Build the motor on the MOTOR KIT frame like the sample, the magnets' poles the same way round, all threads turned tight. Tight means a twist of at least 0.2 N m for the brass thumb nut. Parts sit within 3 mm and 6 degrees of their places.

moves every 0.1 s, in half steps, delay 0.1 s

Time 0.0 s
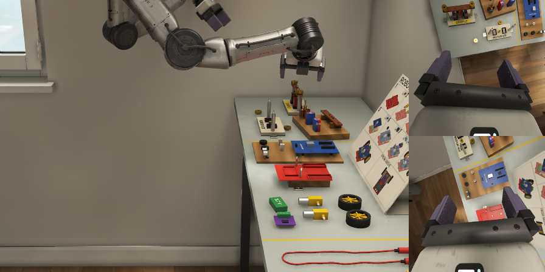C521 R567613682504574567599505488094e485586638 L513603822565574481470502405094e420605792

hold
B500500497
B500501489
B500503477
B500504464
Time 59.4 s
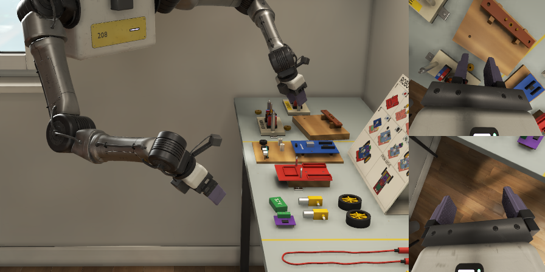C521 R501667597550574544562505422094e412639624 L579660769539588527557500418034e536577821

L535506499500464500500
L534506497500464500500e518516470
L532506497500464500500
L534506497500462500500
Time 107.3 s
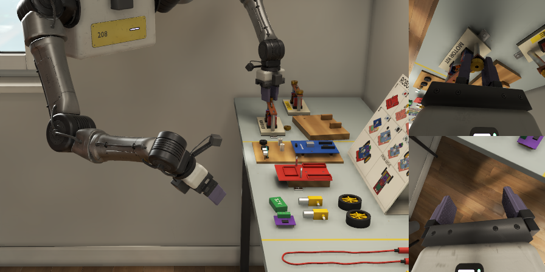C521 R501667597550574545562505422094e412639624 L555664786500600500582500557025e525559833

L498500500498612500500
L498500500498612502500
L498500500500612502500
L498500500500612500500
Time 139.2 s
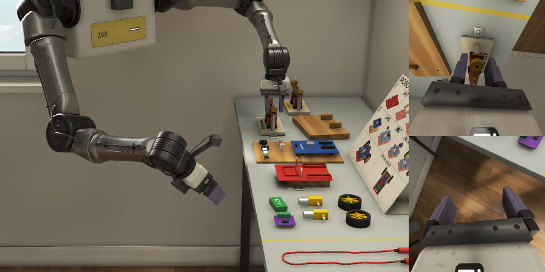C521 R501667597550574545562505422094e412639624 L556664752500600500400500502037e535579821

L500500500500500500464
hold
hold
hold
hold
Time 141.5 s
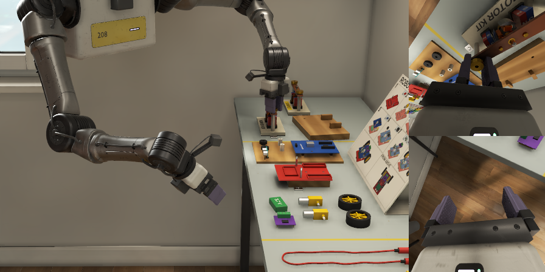C521 R501667597550574545562505422094e412639624 L556664752500600500572500569025e536578821

L500500500500606500500
L500500500500608500500
L500498500500608500500
L500498500500606500500
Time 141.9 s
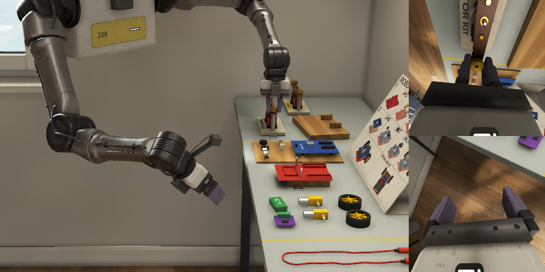C521 R501667597550574545562505422094e412639624 L556664752500600500599500488025e536578821

L500498500500606500500
L500498500500608500500
L500498500500608500500
L500498500500606500500
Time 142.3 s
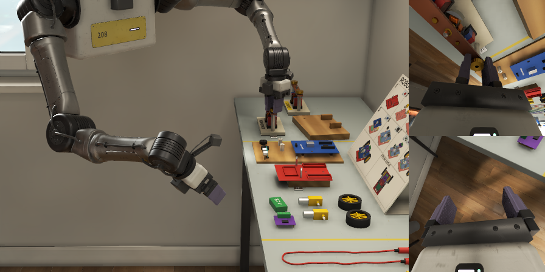C521 R501667597550574544562505422094e412639624 L556664752500600500570500428025e536578821

L500498500500606500500
L500498500500608500500
L500498500500608500500
L500498500500608500500
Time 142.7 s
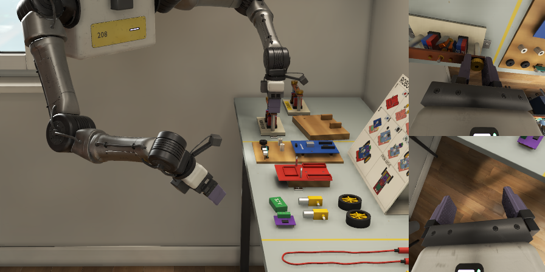C521 R501667597550574544562505422094e412639624 L556664752500600500499500400025e536578821

L500498500500608500500
L500498500500606500500
L500498500500600500511
L500498500500564500500
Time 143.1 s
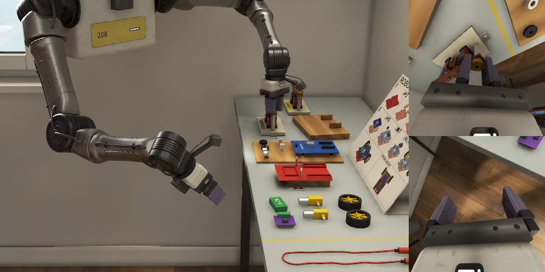C521 R501667597550574545562505422094e412639624 L556664752500600500422500437025e536578821

L500498500500524500500
hold
hold
hold
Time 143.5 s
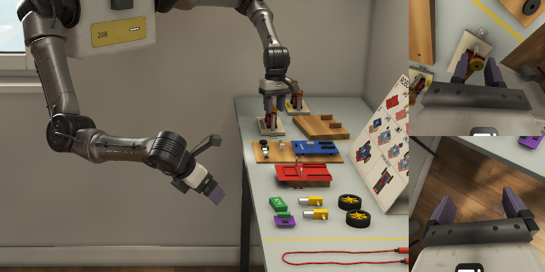C521 R501667597550574545562505422094e412639624 L556664752500600500408500462036e536578821

L500500500500456500500
L500500500500414500500
L500500500500394500500
L500500500500394500500e503494497
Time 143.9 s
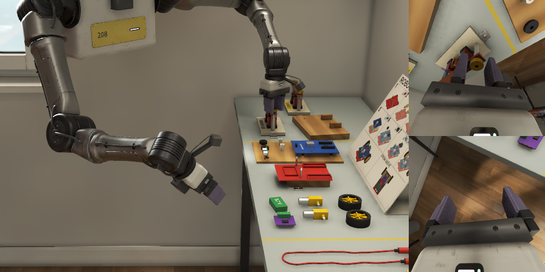C521 R501667597550574545562505422094e412639624 L556664752500600500430500429036e536578821

L500502500500392500500
L502500500500392500500
L500500500500394500500
L498500500500394500500
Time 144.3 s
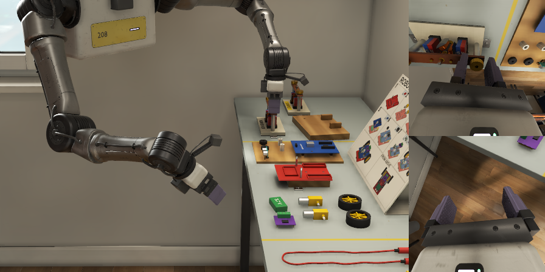C521 R501667597550574545562505422094e412639624 L556664752500600500491500400036e536578821

L498500500500392500500
L500500500500392500500
L500500500500394500500
L500500500500394500500
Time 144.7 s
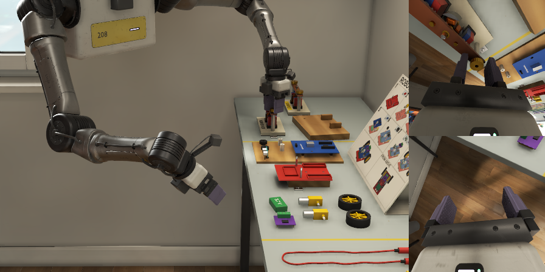C521 R501667597550574545562505422094e412639624 L556664752500600500564500423036e536578821

L500500500500392500500
L500500500500392500500
L500502500500394500500
L500500500500394500500
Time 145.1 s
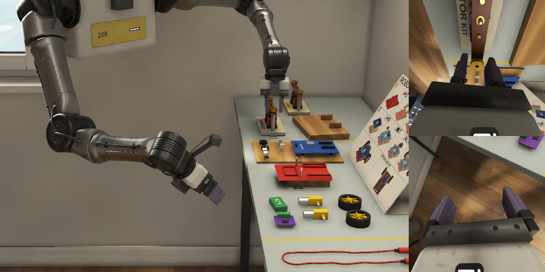C521 R501667597550574545562505422094e412639624 L556664752500600500600500500036e536578821

L500500500500392500500
L500500500500392500500
L500500500498394500500
L500500500498394500500
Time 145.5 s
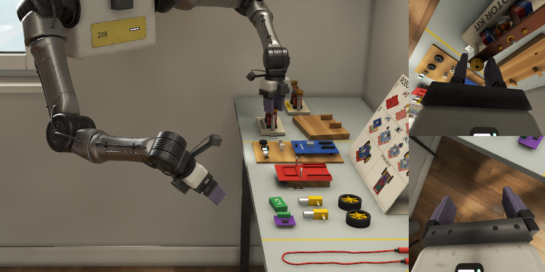C521 R501667597550574545562505422094e412639624 L556664752500600500571500571036e536579821

L500500500500392500500
L500500500500392500500
L500500500500394500500
L500500500500394500500
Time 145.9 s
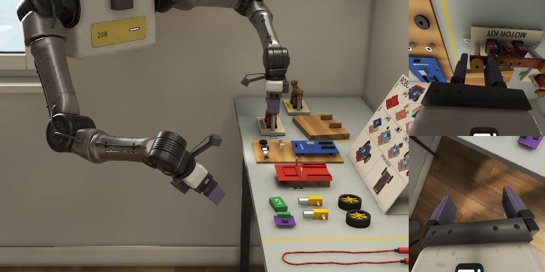C521 R501667597550574544562505422094e412639624 L556664752500600500500500600036e535579821

L500502500500394500500
L500500500500392500500
L500500500500392500500e503494497
L500500500498392500500
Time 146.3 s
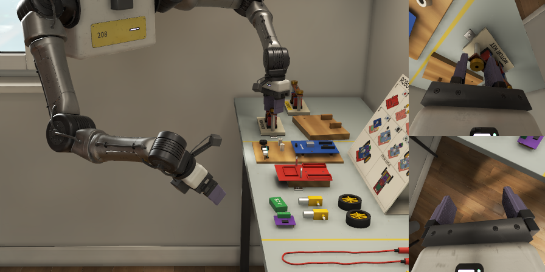C521 R501667597550574545562505422094e412639624 L556664752500600500430500571036e535579821

L502500500498394500500
L500502500500400500500
L500500500500436500500
L500498500500476500500
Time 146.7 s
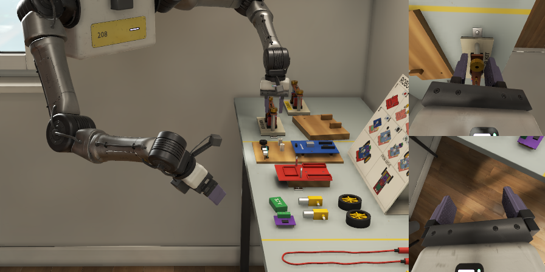C521 R501667597550574545562505422094e412639624 L556664752500600500401500513036e536579821

hold
L500500500500500500464
hold
hold
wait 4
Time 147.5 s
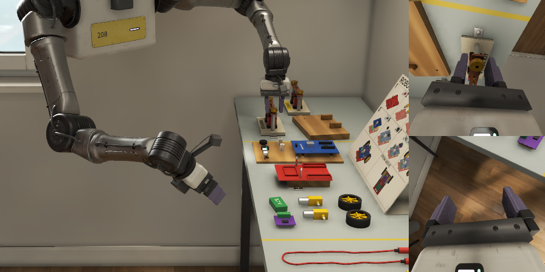C521 R501667597550574545562505422094e412639624 L556664752500600500400500502036e536579821

hold
L500500500
hold
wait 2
L500500500500544500500
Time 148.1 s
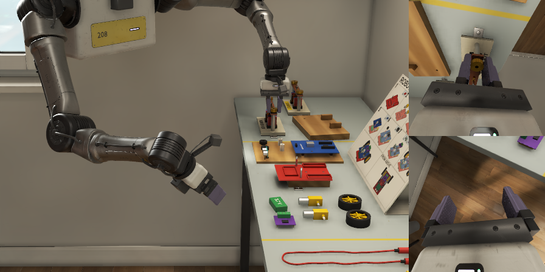C521 R501667597550574545562505422094e412639624 L556664752500600500400500502025e536579821

L500500500500588500500
L500500500500606500500
L500500500500606500500
L500500500500606500500
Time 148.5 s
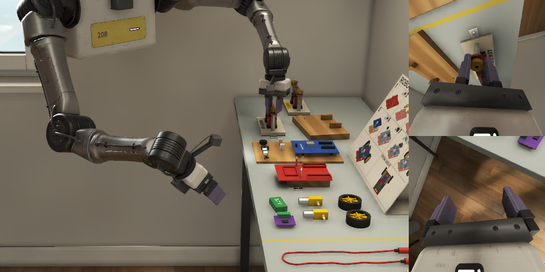C521 R501667597550574545562505422094e412639624 L556664752500600500413500550025e536579821

L500500500500606500500
L500500500500608500500
L500500500500608500500
L500500500500608500500
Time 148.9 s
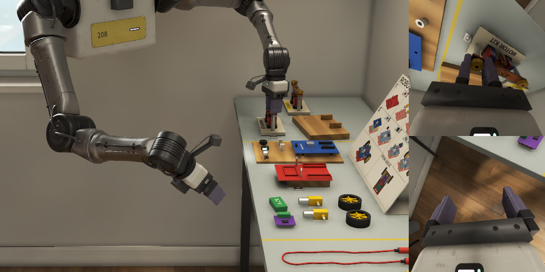C521 R501667597550574545562505422094e412639624 L556664752500600500473500596025e536579821

L500500500500608500500
L500500500500606498500
L500500500500606498500
L500500500500608500500
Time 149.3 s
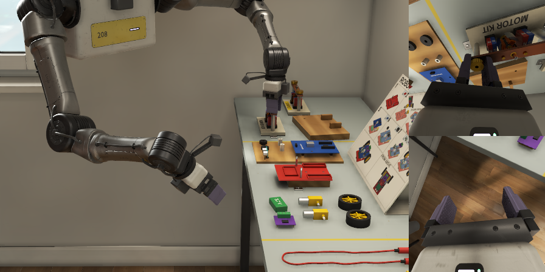C521 R501667597550574545562505422094e412639624 L556664752500600500549500587025e536578821

L500500500500608500500
L500500500500606500500
L500500498500606500500
L500500498500608500500
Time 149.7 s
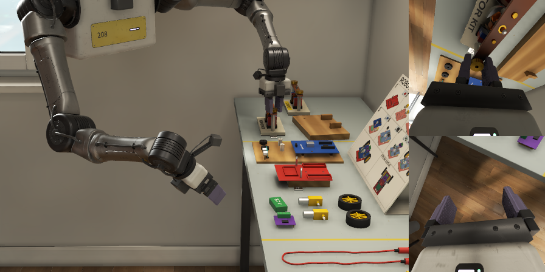C521 R501667597550574545562505422094e412639624 L556664752500600499593500537025e536578821

L500500498500608500500
L500500498500608500500
L500500500500608498500
L500500500500606498500
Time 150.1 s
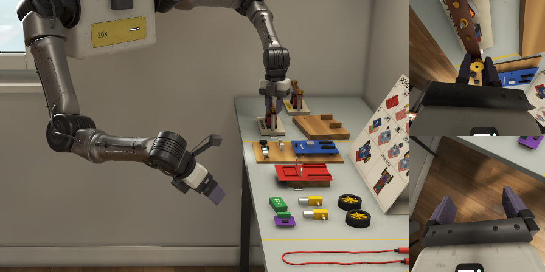C521 R501667597550574545562505422094e412639624 L556664752500600500587500451025e536579821

L500502498500606498500
L500502498500608500500
L500502498500608500500e503496497
L500502500500608500500
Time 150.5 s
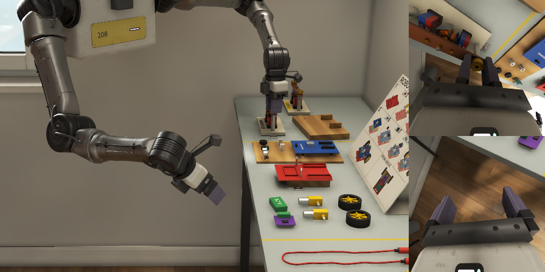C521 R501667598550574545562505422094e412639624 L556664752500600500528500404025e536579821

L500502500500606500500
L500502500500608500500
L500502500500608500500
L500502500500606500500
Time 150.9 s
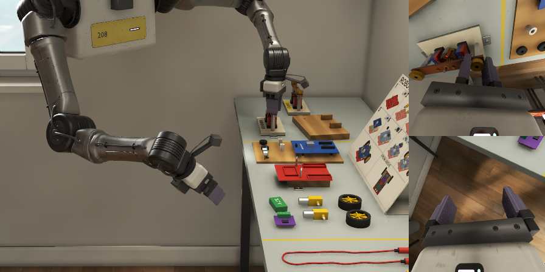C521 R501667597550574545562505422094e412639624 L556664752500600500452500412025e536578821

L500502500500600500511
L500502500500564500500
L500502500500524500500
hold
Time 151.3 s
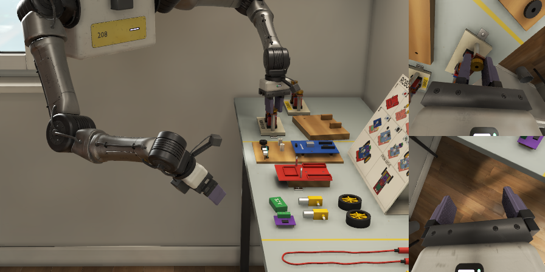C521 R501667597550574545562505422094e412639624 L556664752500600500409500458025e536578821

hold
L500500500
hold
hold
L500500500500454500500
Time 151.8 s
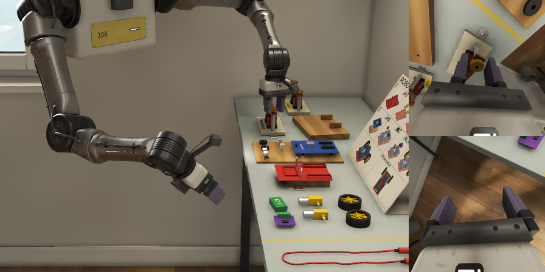C521 R501667597550574545562505422094e412639624 L556664752500600500408500461036e536578820

L500500500500408500500
L500500500500388500500
L498500500500386500500
L500500500500386500500
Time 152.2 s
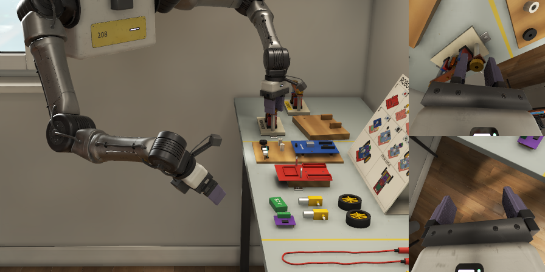C521 R501667597550574545562505422094e412639624 L556664752500600500432500427036e536578821

L500500500500386500500
L500500500500386500500
L500498500500386500500
L500498500500386500500
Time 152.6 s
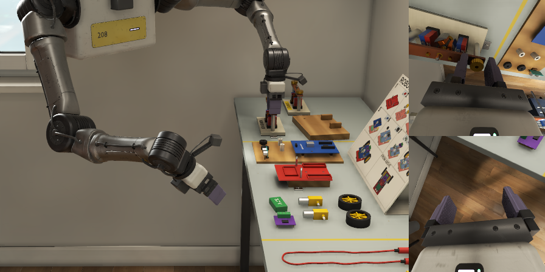C521 R501667597550574545562505422094e412639624 L556664752500600500508500400036e536579821

L500500500500386500500
L500500500500386500500
L500500500500386500500e503494497
L500500500500386500500
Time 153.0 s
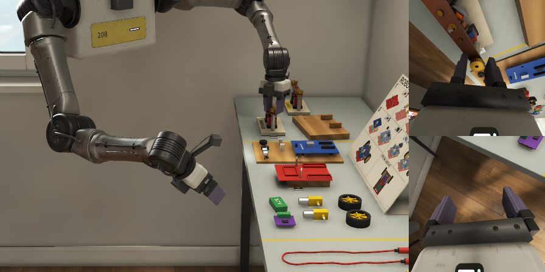C521 R501667597550574545562505422094e412639624 L556664752500600500579500439036e536579821

L502498500500392500500
L500500502500432500500
L500502500500474500500
hold
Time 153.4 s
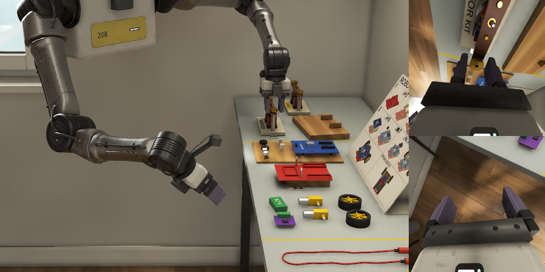C521 R501667597550574545562505422094e412639624 L556664752500600500599500513036e536578821

L500500500500500500464
hold
hold
hold
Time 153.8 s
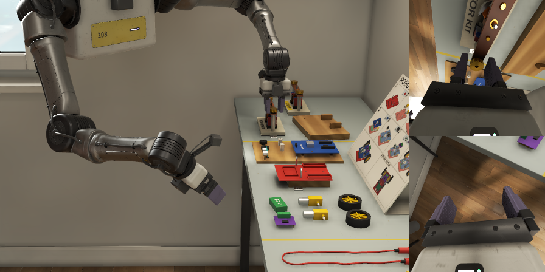C521 R501667597550574545562505422094e412639624 L556664752500600500598500517035e536578821

hold
L500500500
hold
hold
L500500500500546500500
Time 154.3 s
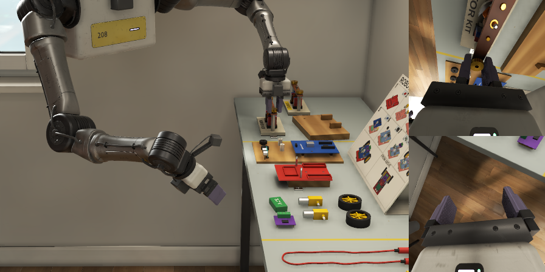C521 R501667597550574545562505422094e412639624 L556664752500600500598500517024e536578821

L500500500500592500500
L500500500500610500500
L500500500500612500500
L500500500500612500500
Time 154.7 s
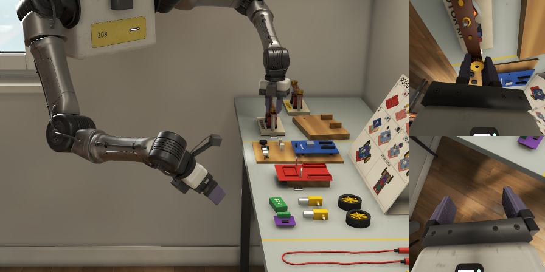C521 R501667597550574545562505422094e412639624 L556664752500600500594500466024e536578821

L500500500500614500500
L500500500500614500500
L500500500500612500500
L500500500500614500500
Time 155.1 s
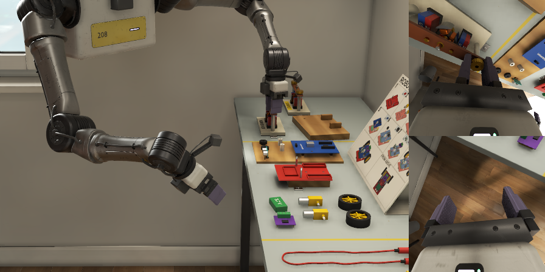C521 R501667597550574545562505422094e412639624 L556664752500600500539500408025e536578821

L500500500500608498500
L500500500500570498500
L500500500500528500500
hold
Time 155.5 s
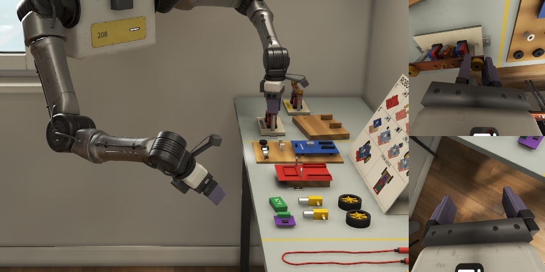C521 R501667597550574545562505422094e412639624 L556664752500600500470500405025e536578821

L500500500
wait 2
L500500500500522500500
L500500500500544500500
L500500500500554500500
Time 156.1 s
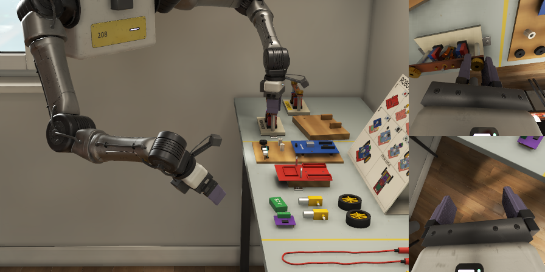C521 R501667597550574545562505422094e412639624 L556664752500600500468500405025e536578821

L500500500500554500511
L500500500500536500500
hold
hold
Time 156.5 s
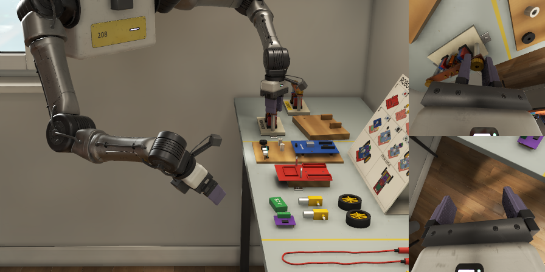C521 R501667597550574545562505422094e412639624 L556664752500600500436500423027e536578821

hold
hold
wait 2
L500488500
L500476500
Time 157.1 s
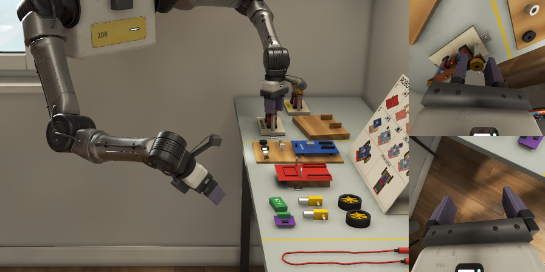C521 R501667597550574545562505422094e412639624 L556664752500600500435500424036e536578821

L502456502500500498500
L504442499499502494500
L508442498499502486500
L514450497499502476500
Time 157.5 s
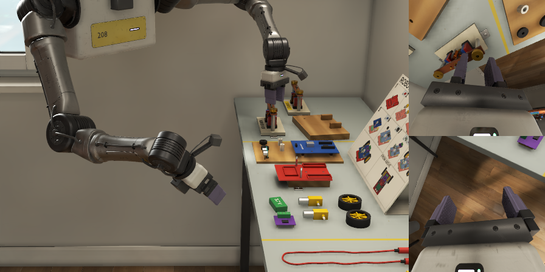C521 R501667597550574545562505422094e412639624 L557654752503600499435502424036e535574823

L520456498497504468500
L522458497496504464540
L522458497496502464540
L522460497494500464540
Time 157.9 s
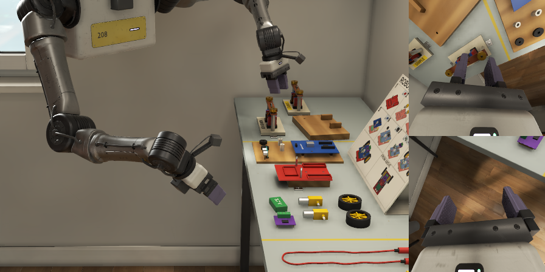C521 R501667597550574545562505422094e412639624 L561645752527596497435516426036e532569826

L522460497495498466540
L520462496495498468540
L518468496494498473540
L512476499495498478532
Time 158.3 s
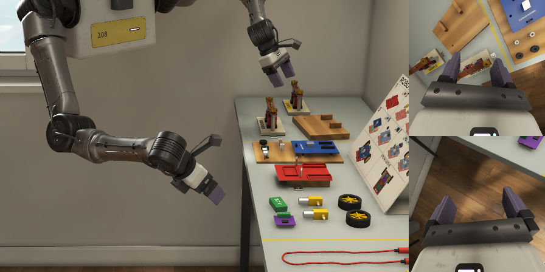C521 R501667597550574545562505422094e412639624 L565637751547588495441527424062e530565828

L508484500497498486500
L504490499498500492500
L504494499499500496500
hold
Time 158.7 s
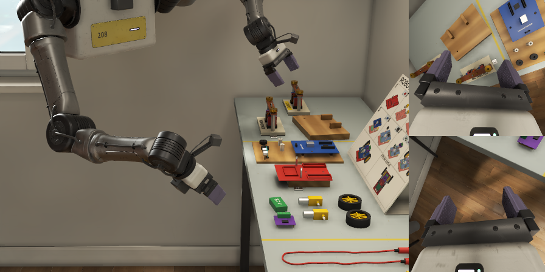C521 R501667597550574545562505422094e412639624 L567633751557582494445532423094e530564829

L500500500
hold
hold
hold
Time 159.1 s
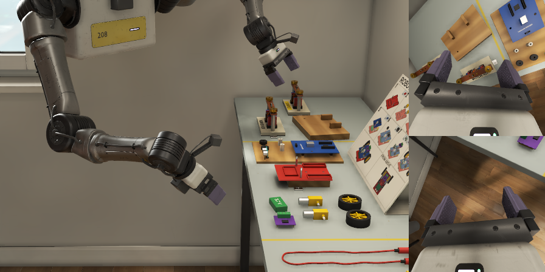C521 R501667597550574545562505422094e412639624 L567633751557582494445532423094e530564829

hold
hold
hold
hold
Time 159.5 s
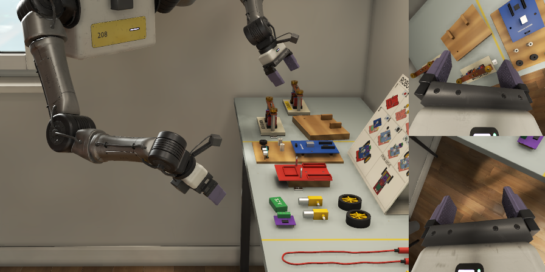C521 R501667597550574545562505422094e412639624 L567633751557582494445532423094e530564829

done
